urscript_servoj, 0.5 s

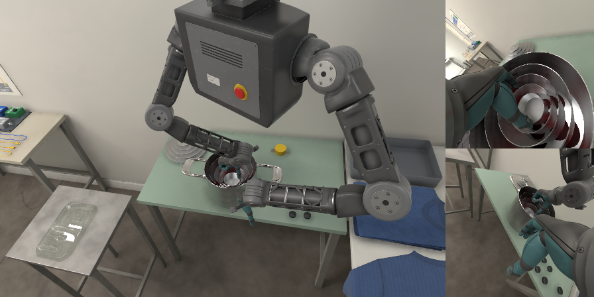R joints -17 48 -105 115 -53 -57 58, -142 -95 214, -7 -15 -99, 46 87 -17, 79, tips 15 0 124, 21 93 125, 4 94 126, -12 94 122. L joints -44 8 -41 96 -48 -89 147, 17 144 132, -1 -2 -100, 1 -100 2, 57, tips 15 2 124, 15 -96 125, 6 -43 74, -10 -40 66. Torso joints 686. Base. Camera -562 -513 1171, 45 54 -71, 68 -72 -11
servoj([-0.2900, 0.8301, -1.8281, 2.0013, -0.9188, -0.9943, 1.0141]) # right
rq_move(45) # right
set_thumb([0.015, 0.000, 0.124]) # right
set_index([0.021, 0.093, 0.125]) # right
set_middle([0.004, 0.094, 0.126]) # right
set_ring([-0.012, 0.094, 0.122]) # right
servoj([-0.7749, 0.1378, -0.7157, 1.6832, -0.8423, -1.5527, 2.5608]) # left
rq_move(104) # left
set_thumb([0.015, 0.002, 0.124]) # left
set_index([0.015, -0.096, 0.125]) # left
set_middle([0.006, -0.043, 0.074]) # left
set_ring([-0.010, -0.040, 0.066]) # left
set_torso([0.686])
set_base([0.000, 0.000, 0.0000])

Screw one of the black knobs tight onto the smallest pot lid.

rq_move(46) # right
servoj([-0.8723, 0.1907, -0.7540, 1.9334, -0.8830, -1.6815, 2.4827]) # left
